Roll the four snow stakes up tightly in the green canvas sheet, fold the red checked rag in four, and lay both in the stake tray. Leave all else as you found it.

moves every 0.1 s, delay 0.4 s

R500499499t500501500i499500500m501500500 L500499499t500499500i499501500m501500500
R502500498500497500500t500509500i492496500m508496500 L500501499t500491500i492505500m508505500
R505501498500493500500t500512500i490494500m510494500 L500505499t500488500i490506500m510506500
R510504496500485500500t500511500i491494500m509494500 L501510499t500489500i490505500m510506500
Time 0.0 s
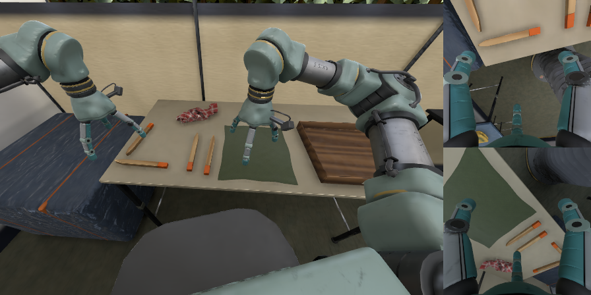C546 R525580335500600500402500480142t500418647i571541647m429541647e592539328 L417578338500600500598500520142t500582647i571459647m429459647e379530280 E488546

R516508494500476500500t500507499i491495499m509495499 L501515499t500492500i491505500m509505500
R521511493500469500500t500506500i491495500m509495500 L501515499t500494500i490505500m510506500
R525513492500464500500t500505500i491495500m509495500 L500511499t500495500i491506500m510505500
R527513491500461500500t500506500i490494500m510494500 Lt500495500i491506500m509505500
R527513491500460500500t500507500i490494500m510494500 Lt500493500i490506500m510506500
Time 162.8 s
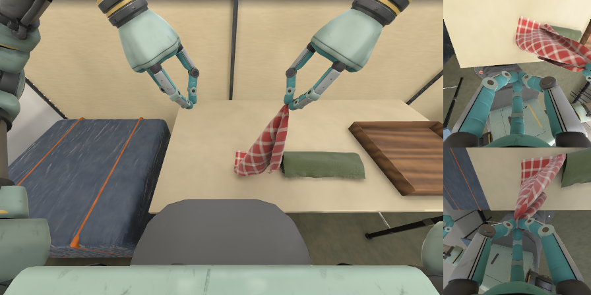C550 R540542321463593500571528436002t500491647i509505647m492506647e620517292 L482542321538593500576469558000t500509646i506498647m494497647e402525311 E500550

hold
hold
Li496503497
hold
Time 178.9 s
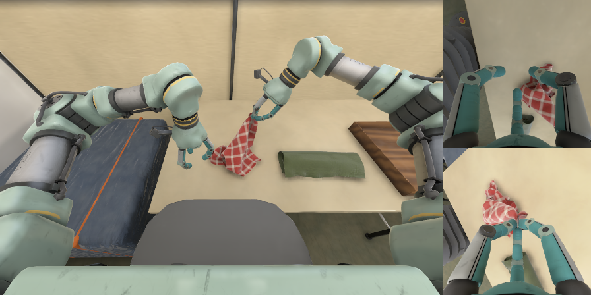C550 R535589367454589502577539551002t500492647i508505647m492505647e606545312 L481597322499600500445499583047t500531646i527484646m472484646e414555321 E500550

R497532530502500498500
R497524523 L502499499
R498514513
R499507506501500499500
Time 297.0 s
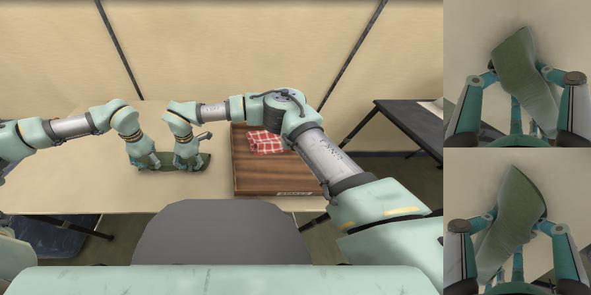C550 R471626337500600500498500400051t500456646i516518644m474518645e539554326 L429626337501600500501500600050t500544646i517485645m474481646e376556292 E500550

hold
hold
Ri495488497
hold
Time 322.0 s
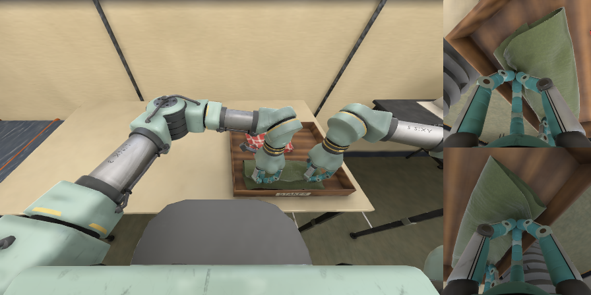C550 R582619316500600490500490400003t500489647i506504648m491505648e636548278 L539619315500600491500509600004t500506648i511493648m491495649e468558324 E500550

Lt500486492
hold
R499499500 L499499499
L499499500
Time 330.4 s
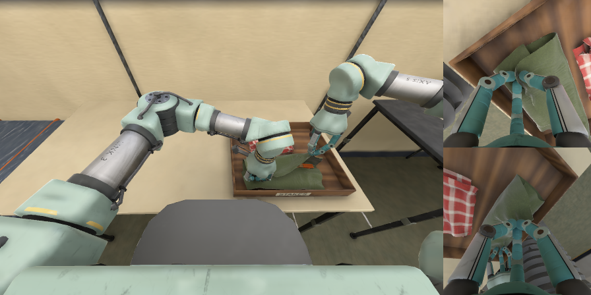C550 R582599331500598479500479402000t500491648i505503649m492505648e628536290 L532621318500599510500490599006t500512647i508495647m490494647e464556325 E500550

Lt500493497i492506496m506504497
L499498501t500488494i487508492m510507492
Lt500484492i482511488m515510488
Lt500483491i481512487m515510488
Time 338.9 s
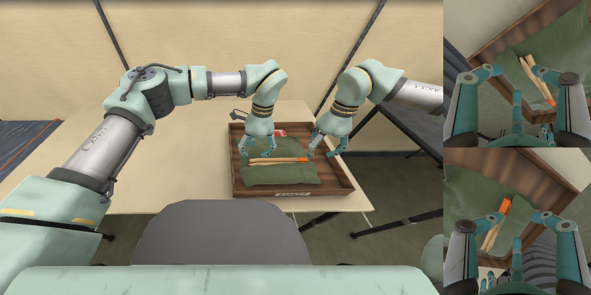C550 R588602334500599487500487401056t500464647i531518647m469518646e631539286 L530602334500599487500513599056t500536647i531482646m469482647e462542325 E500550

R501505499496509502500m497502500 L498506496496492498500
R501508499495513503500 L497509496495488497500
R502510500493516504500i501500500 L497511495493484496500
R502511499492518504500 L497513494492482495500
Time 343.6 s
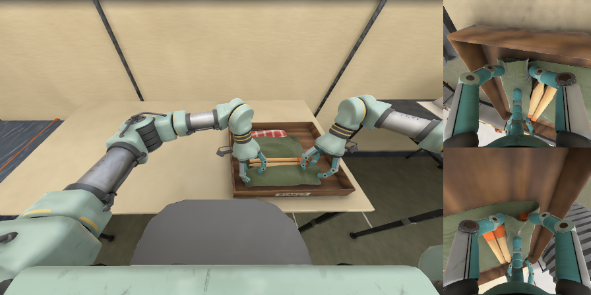C550 R589621327474592469452460422048t500469647i528516646m471517646e634553282 L529622323526592470452539578048t500531647i528484646m472484647e445573324 E500550

Rt500506500i496497500m504497500 Lt500494500i496502500m505502500
Rt500506500i496497500m504498500 Lt500494500i496502500m505502500
Rt500506500i496498500m504498500 Lt500494500i496503500m505503500
Rt500506500i496498500m504498500 Lt500494500i496503500m505503500
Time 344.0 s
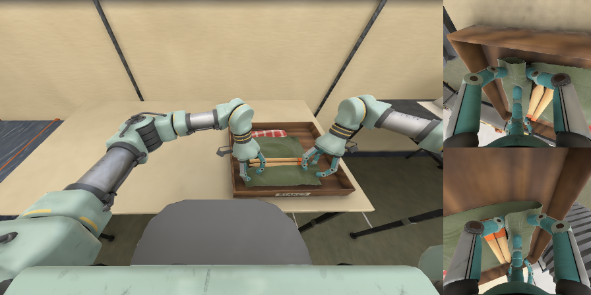C550 R589621327474592469452460422036t500477647i523514646m476514646e634553282 L529622323526592470452539578036t500525647i524486646m477487647e445573324 E500550

Rt500506500i496498500m504498500 Lt500494499i496503500m505503499
Rt500506500i496498500m504497500 Lt500494499i496502500m505503499
Rt500506500i496498500m504497500 Lt500494500i496502500m505503500
Rt500506500i496497500m504497500 Lt500495500i496502500
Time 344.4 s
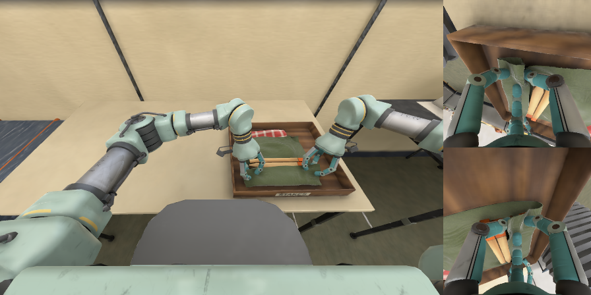C550 R589621327474592469452460422022t500485647i518510647m481511647e634553282 L529622323526592470452539578022t500517647i518489646m484490647e445573324 E500550

Rt500501499i496497500m504498500 Lt500494500i495503500m505503500
Ri495497500m505498500 Lt500493499i495503500m506504499
Ri495497500m505498500 Lt500493499i495503500m506505499
Ri495497500m505497500 L499500499t500493499i494503499m507506498
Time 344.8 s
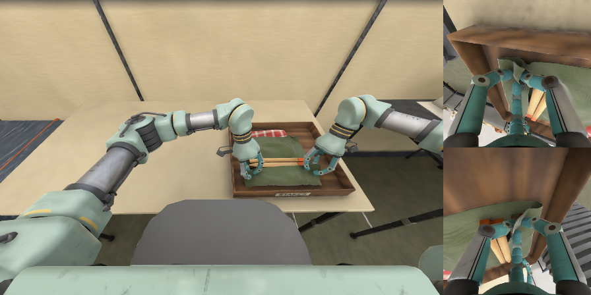C550 R589621327474592469452460422012t500492647i514508647m485508647e634553282 L529622323526592470452539578013t500511647i515491647m487492647e445573324 E500550

Ri494497499m505497499 Lt500493499i494504499m508506498
Ri494497499m505496499 Lt500497498i494505499m506505498
Rt500501500i493496499m506496499 Lt500493497i495504497m507506496
Ri493496499 Lt500488494i489507493m513509492
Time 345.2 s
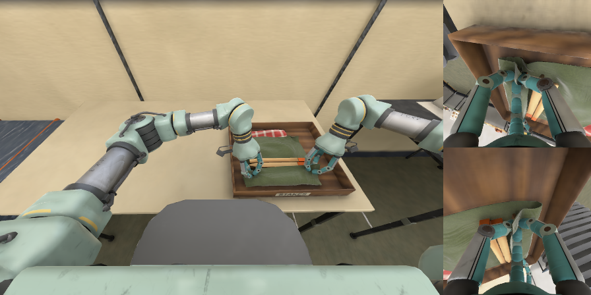C550 R589621327474592469452460422005t500491647i510505648m490506647e634553282 L529622323526592470452539578006t500507649i511493648m489492649e445572324 E500550

Ri493496498m506496499 Lt500483492i485510490m518512489
Rt500504498i495497497m504497498 Lt500483491i483511489m519513488
Rt500509496i489494493m509494494
Rt500513494i484491490m514492491
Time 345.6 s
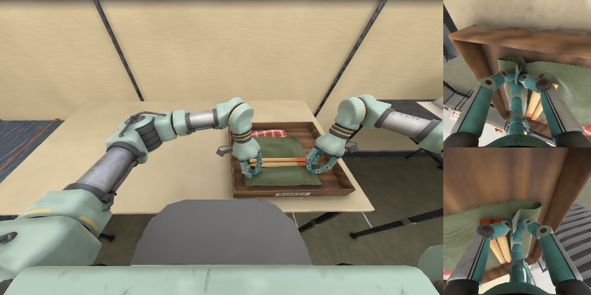C550 R589621327474592469452460422002t500489648i507504649m493504648e634553282 L529622323526592470452539578004t500507649i509493648m490492649e445572324 E500550

Rt500515493i481489488m516490489
R500499499
R501499500 L498501499
Rt500511495i486492491m512492492
R501499500t500508496i489494493m509494494 L497501499
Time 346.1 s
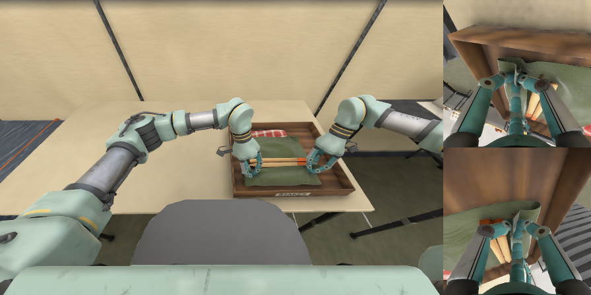C550 R589621327474592469452460422000t500490648i506503649m495504648e634553282 L529622323526592470452539578003t500505648i508492648m491492649e445572324 E500550

R501499499 L497501499
R501499499 L496501499
R501499499i489493493
R501499500t500509496i488493493 L496502499
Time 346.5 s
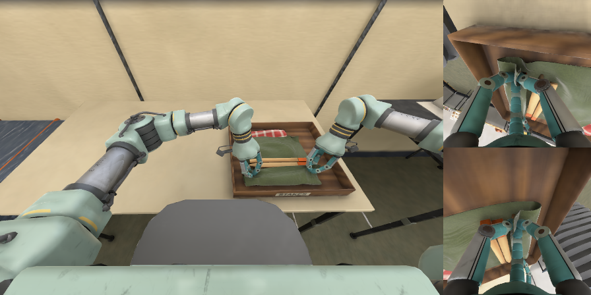C550 R589621327474592469452460422000t500490648i506504649m495504648e634553282 L529622324527592470452539578003t500505648i508492648m491492649e445572324 E500550

R501499500i488492493m510493494
R501499500 L496502499
R501499500 L496502500
R502499500t500510495i486491492m512492493 L495502500
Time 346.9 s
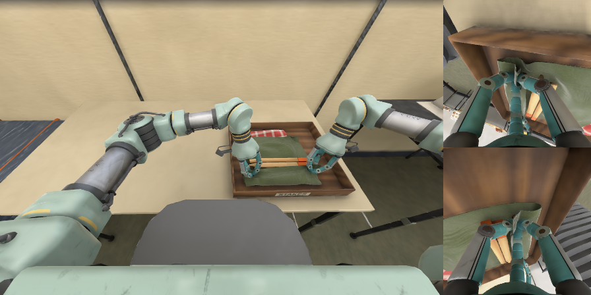C550 R590621327474592469452460422000t500490648i506504649m495504648e634553282 L529622324527592470452539579003t500505648i508492648m491492649e445572324 E500550

Rt500512494i485490490m513491491 L495501500
R502499500t500513493i483490489m514490490 L495501500
Rt500514493i482489488m516489489 L495501500
R502498500 L495501500
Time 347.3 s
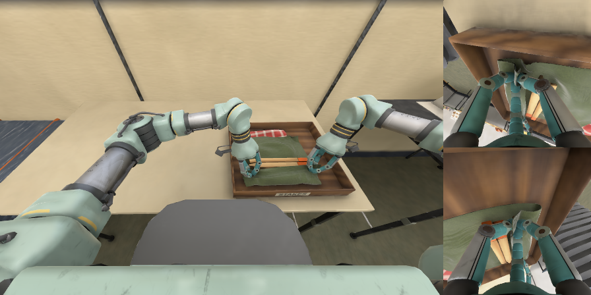C550 R590621327474592469452460422000t500490648i506504649m495505648e634553282 L528622324527592470452540579003t500505648i508492648m491491649e444572324 E500550

R502498500i481489487 L494501500
R503498500 L494501500
L494501500
R503498500 L494500500
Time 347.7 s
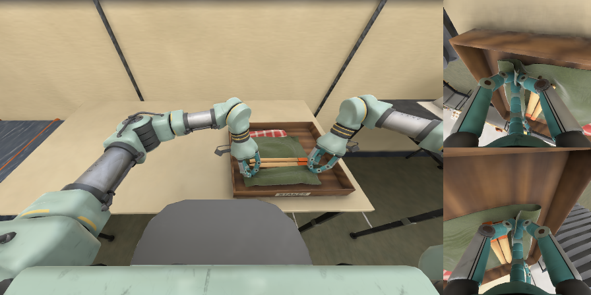C550 R591621327474592469452460422000t500490648i506504649m495505648e634553282 L528622324527592470452540579003t500505648i508492648m491491649e444572324 E500550

R503498500 L493500500
hold
R503498499 L494500500
hold
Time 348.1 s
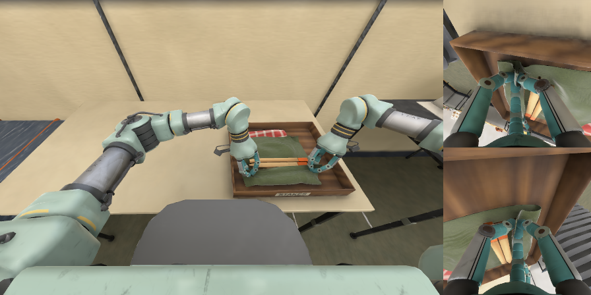C550 R591621327474592469452460422000t500490648i506504649m495505648e634553282 L527622324527592470452540579003t500504648i508492648m491491649e443572324 E500550

L495500500
hold
hold
hold
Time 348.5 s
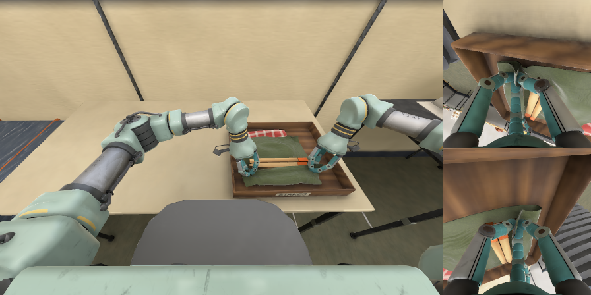C550 R591621327474592469452460422000t500490648i505504649m495506648e634553282 L526622324527592470453540579003t500504648i508492648m491491649e442572324 E500550

hold
R502497499 L496499499
R502492499 L496494498
R502486498 L496488497
R502478496 L496480496
R502474495 L496475496
R502475496 L496476496
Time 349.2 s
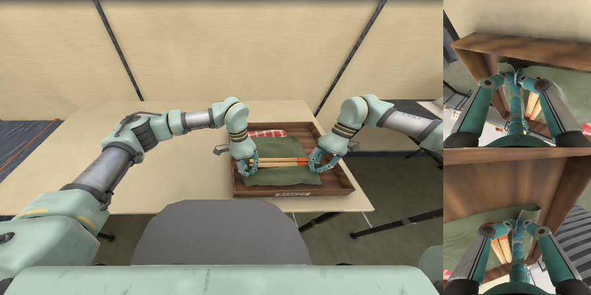C550 R591621327474592469452460422000t500490648i505504649m495506648e634553282 L526622325527592470452540579003t500504648i508492648m491491649e442572324 E500550

R502479496 L496480496
R501485498 L496487497
L496492498
hold
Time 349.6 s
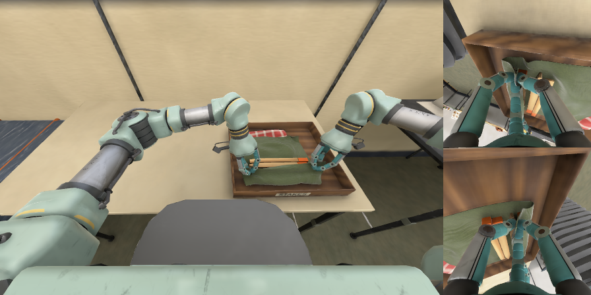C550 R592616326474592469452460422000t500491648i505504649m495506648e635551281 L526617324527592470452539579003t500504648i508492648m491491649e442570325 E500550

R502497499
hold
hold
R501495495502500500500 L497496495501501500500
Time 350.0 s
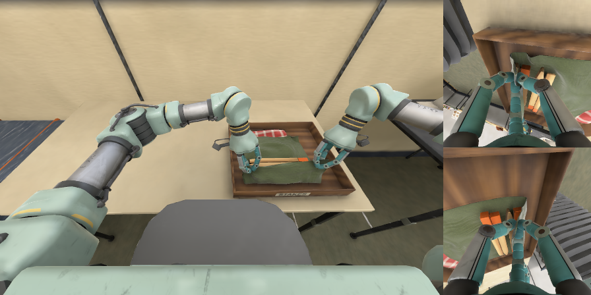C550 R591612326474592469452460422000t500491648i505504649m495506648e635549280 L526613323527592470452539579003t500504648i508492648m491491649e442567325 E500550

R499492490503499501500 L498494491502502500500
R497488483505497502500 L500490486504503499500
R496486477506496502500 L501487481505504498500
R496486472507495503500 L501488476507505497500
R497488469507494503500 L501490473507505497500
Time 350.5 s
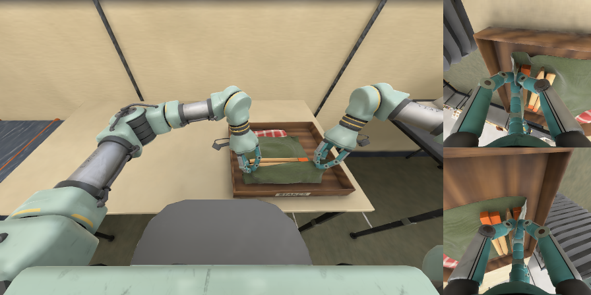C550 R591612326474592469452460422000t500491648i505504649m495506648e635549280 L526613323527592470452539579003t500504648i508492648m491491649e442567325 E500550

R498491467507494504500 L500493471507506497500
R498494466507494504500 L499496470507506497500t500487493i486511491m516513489
R499499466507495503500 L499500471507506496500t500490495i490509494m512511492
R499504467507495503500 L499504472507505496500t500491495i492508495m510510493
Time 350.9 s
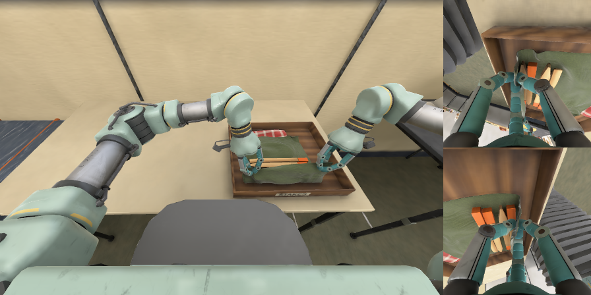C550 R591609321473592473456463418000t500490648i505504649m495505648e638548274 L527610319527593473456536582003t500504648i508492648m492491649e442566325 E500550

R499507469506495503500 L498506474506504497500
R499507472505496503500t500513493i482489488 L498506478505504497500
R499505479t500503496i493495493m505495494 L499505484
R499503487502498501500t500483499i514507498m485506499 L499503490
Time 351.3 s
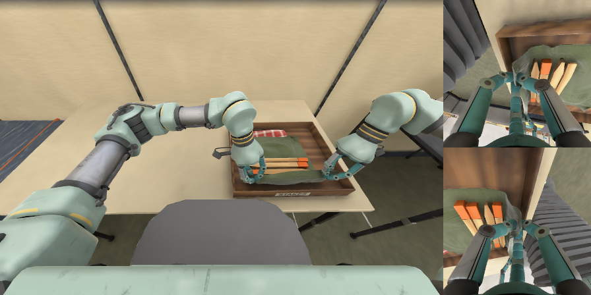C550 R590607311471593478462468413000t500490648i505504649m495505648e642549263 L527609311529593479462531587003t500504648i508492648m492491649e441566326 E500550

R499501493t500475499i528516498m472514499
Rt500471500i529517500m471516500
Rt500483500i519512500m481511500
hold
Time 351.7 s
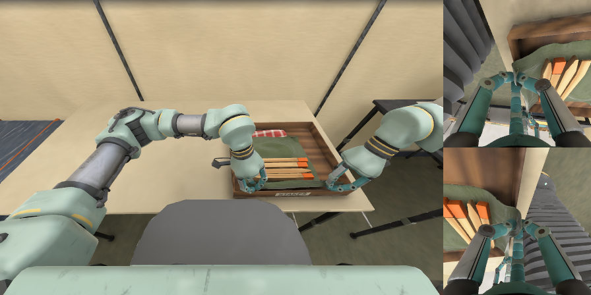C550 R590610303469593483467472410001t500489647i506503648m494505647e645550253 L527611304531594483467527590003t500505648i509492648m491492649e441569325 E500550

Ri503502500
hold
R499498499
R499497499
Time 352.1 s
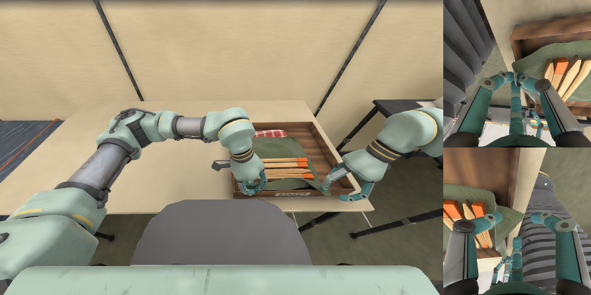C550 R590610302469594483468473409060t500460647i533519647m468519647e645550252 L527611303531593483468527591003t500505648i509492648m491492649e441569325 E500550

R499492498
R499486498
R498478498
R496474499501499499500
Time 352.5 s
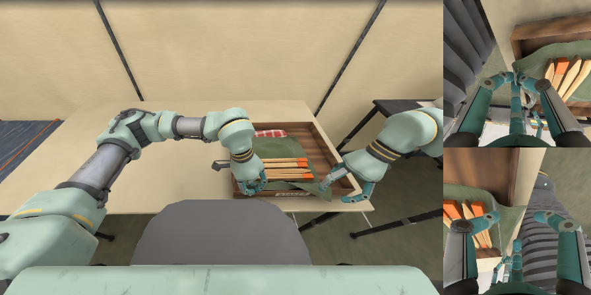C550 R590610302469594483468473409066t500459647i535521647m465520647e645550252 L527611303531593483468527591003t500505648i509492648m491492649e441569325 E500550

R489477506503497497500
R481483515505494495500e493491528
R472493525507491492500e489490544 Le502504499
R466499533509488491500e484488554
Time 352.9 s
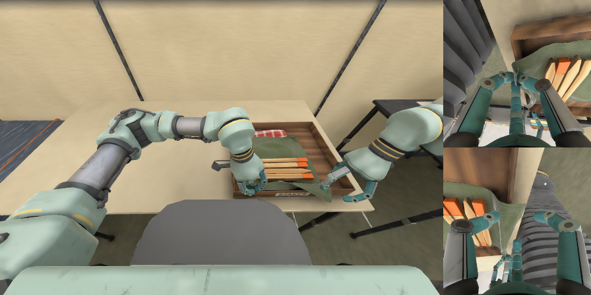C550 R590606301469594483468473409066t500459647i535521647m465520647e645550252 L527611303531593483468527591003t500505648i509492648m491492649e441569325 E500550

R463504537510487489500e479491561
R461506539511486489500e475492562
R461506539511486489500
R460507539511486489500
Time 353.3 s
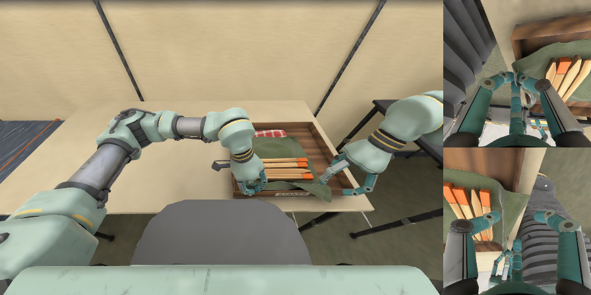C550 R586602305473595485471477407066t500459647i535521647m465520647e644548258 L527612303531594483468527591003t500505648i509492648m491492649e441569325 E500550

R461506539511487489500
R463506537510487490500
R468505530509489492500
R476503523507492494500
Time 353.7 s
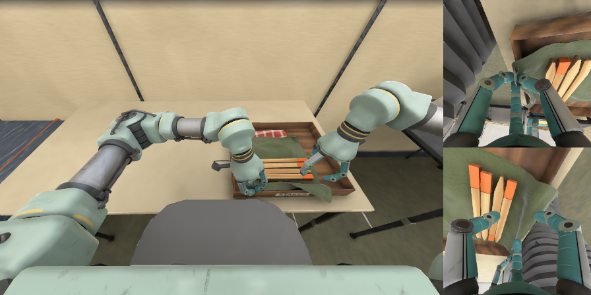C550 R576604316486599492483490402066t500459647i535521647m465520647e638545275 L527612303531593483468527591003t500505648i509492648m491492649e441570325 E500550

R485501513505495496500
hold
R496499502
hold
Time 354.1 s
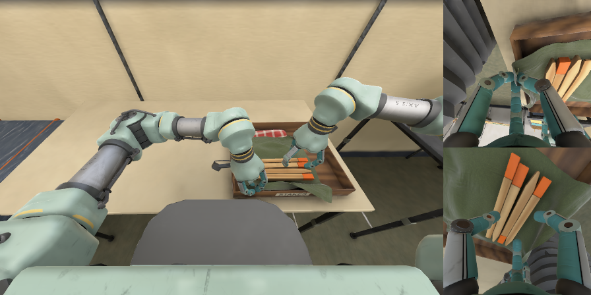C550 R566606328497600501496501400066t500459647i535521647m465520647e628543291 L527611303531593483468527591003t500505648i509492648m491492649e441570325 E500550

hold
hold
R498502500
R497506502
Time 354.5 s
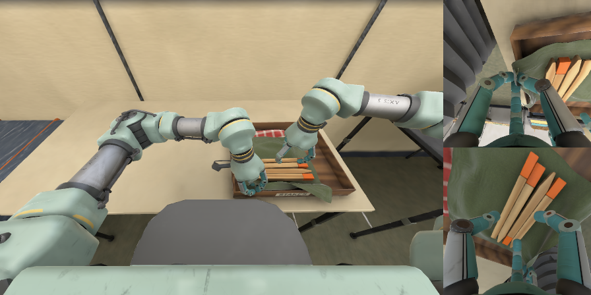C550 R562607332500600505500505400066t500459647i535521647m465520647e624542296 L527611303531594483468527591003t500505648i509492648m491492649e441570325 E500550

R495514506
R493522509
R491528511
R491529511
R493526509
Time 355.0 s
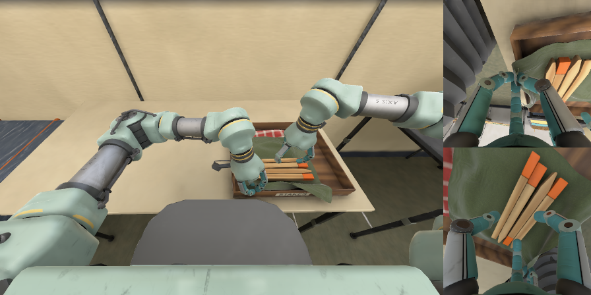C550 R562607332500600505500505400066t500459647i535521647m465520647e624543296 L527611303531593483468527591003t500505648i509492648m491492649e441570325 E500550

R495521505500500500500
R497514502
R498509500
hold
